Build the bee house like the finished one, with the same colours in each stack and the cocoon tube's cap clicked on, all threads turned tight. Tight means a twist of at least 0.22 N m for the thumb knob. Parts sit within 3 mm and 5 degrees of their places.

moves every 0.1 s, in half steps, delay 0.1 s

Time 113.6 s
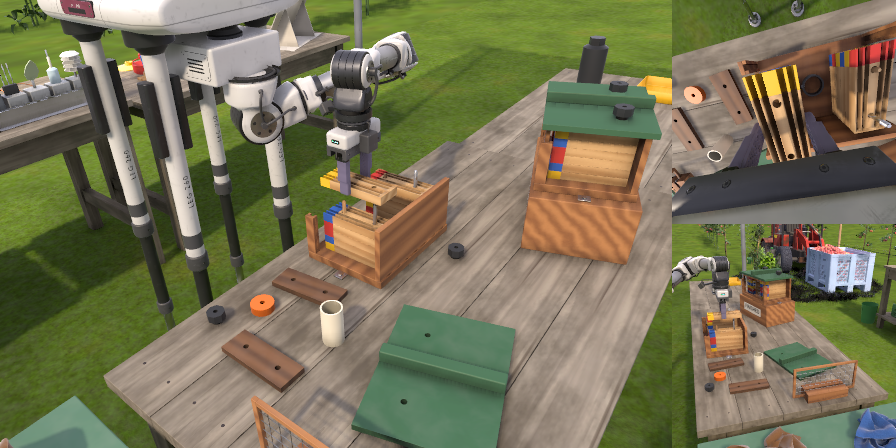C532 R505620479500600500563500577055e533578563

hold
R500504500501500497500
R503510501502500495500
R502518499502500495500
R502524499
R500532500
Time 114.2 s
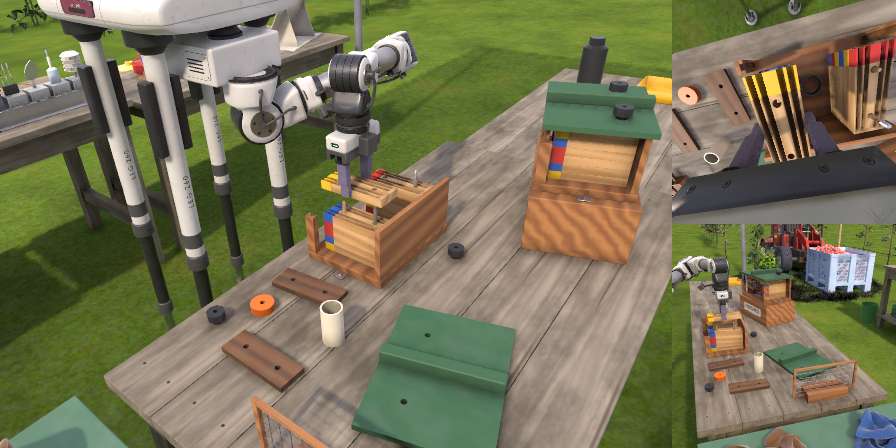C532 R505623479502600501563498577055e533577563

R500538500
R500544500
R500548500
R498542501
R498532501
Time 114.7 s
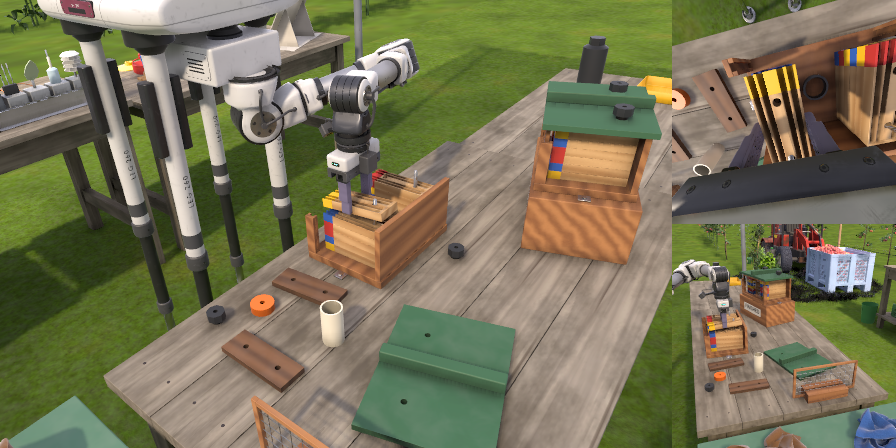C532 R505631479503600501563497577055e534582563

R498518501
R500508500
hold
hold
R500502500500500500513
hold
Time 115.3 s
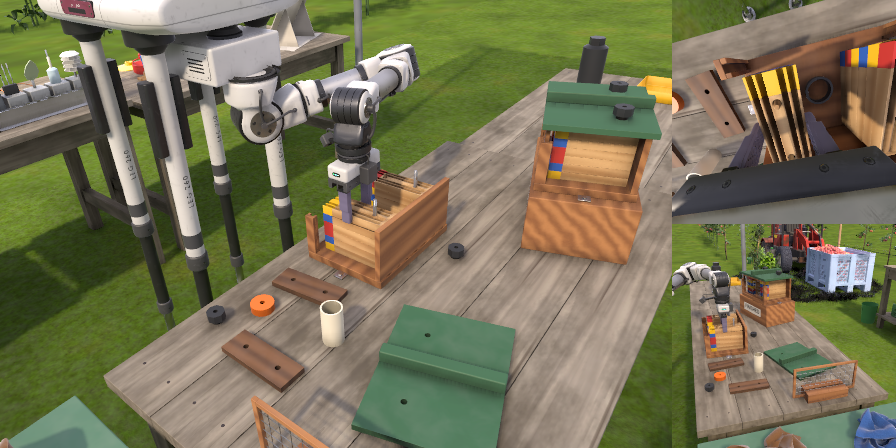C532 R505637479502600501563498577055e535584563

hold
hold
hold
hold
R500496500
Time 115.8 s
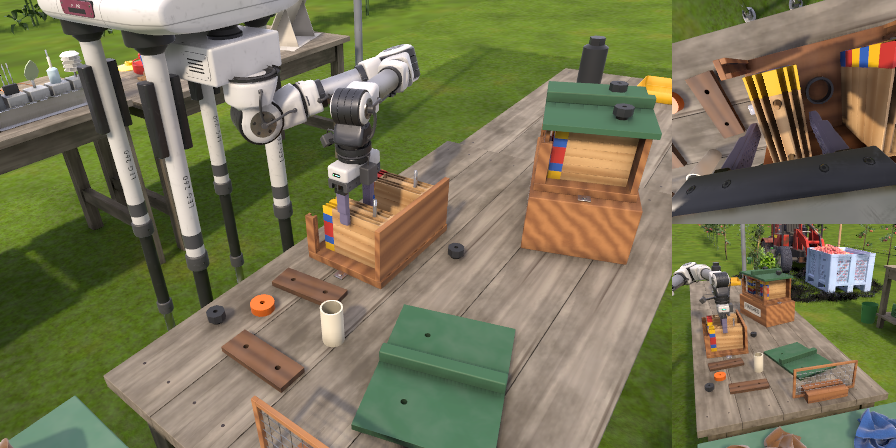C532 R505637479502600502563498577068e535584563

R500476500
R498452496499500498508
R480440483500498500500e496456475
R461444466500496500500
R440468447499494503500
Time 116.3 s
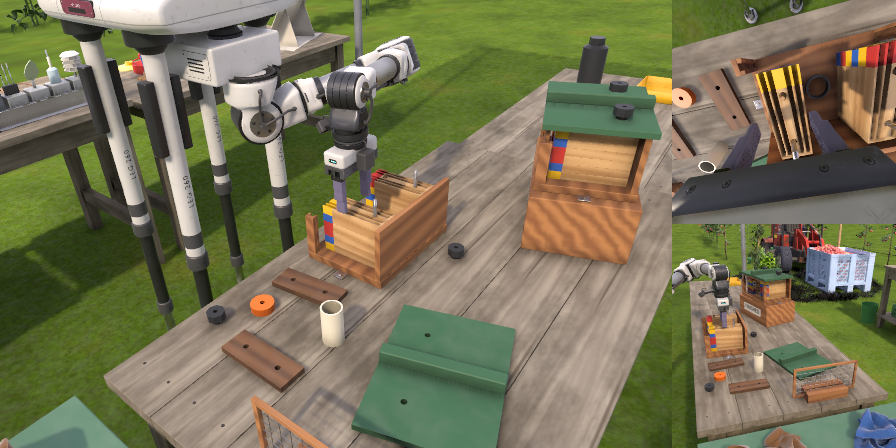C532 R503628477502600501563498578069e534580561

R427498436499492503500
R426528437499492503500
R433548442498494501500
R448570455496494502500
R461586466
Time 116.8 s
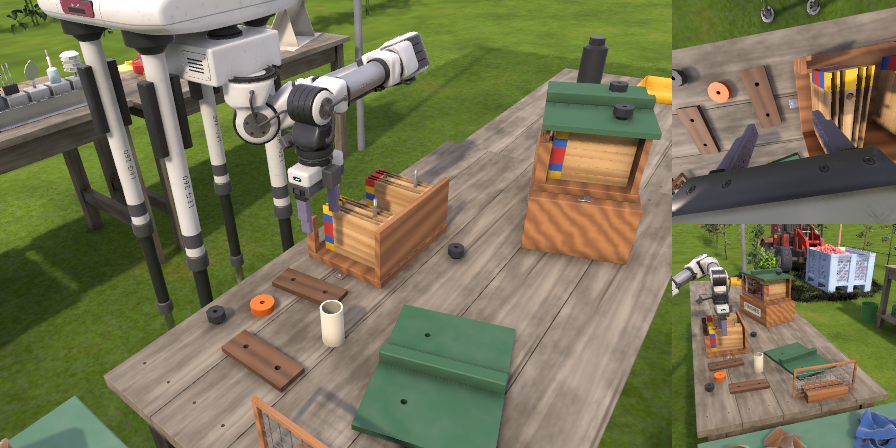C532 R486632462501600501558499582076e535573539

R469594473499496503500
R471590474
R478570479498498501500
R485546488
R493522495
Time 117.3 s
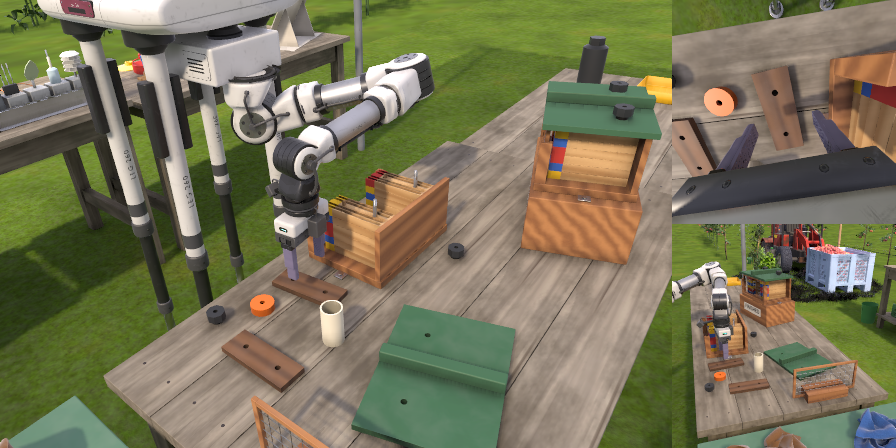C532 R478653455500600500556500583076e537580524

R496508497
hold
hold
R501524497
R500546496
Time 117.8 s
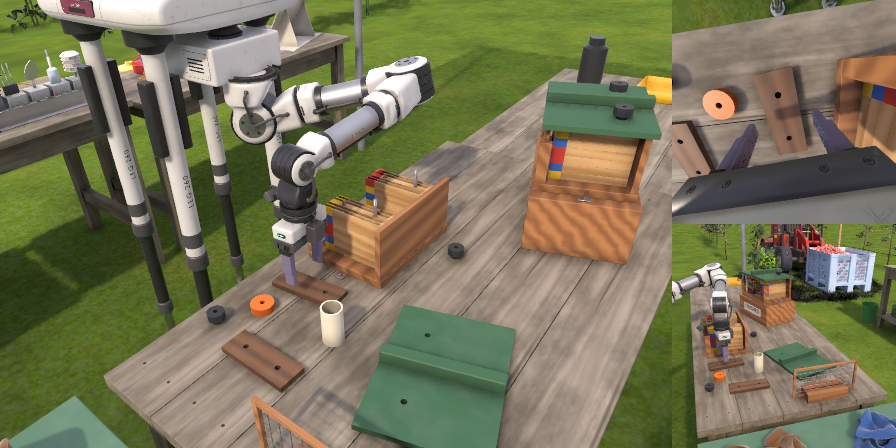C532 R478655455500600500556500583076e537581522

R500554496
R499542498
R499524498
R500510500
hold
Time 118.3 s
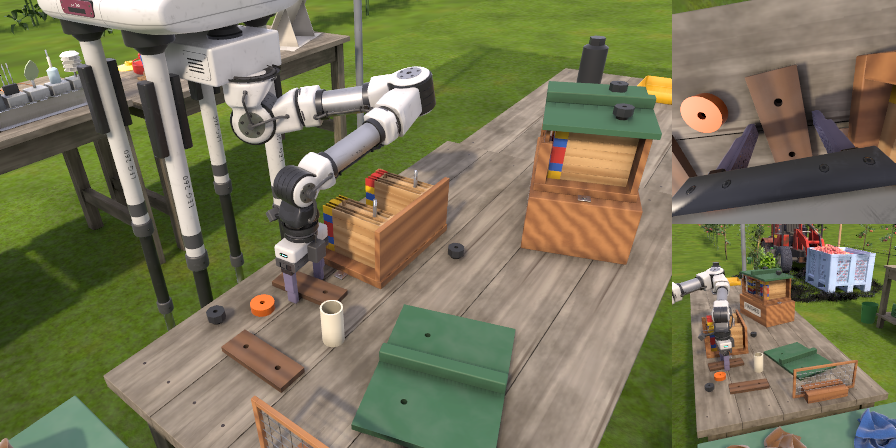C532 R478665454500600500556500583076e537586519

R501500502500500500468
hold
hold
hold
hold
hold
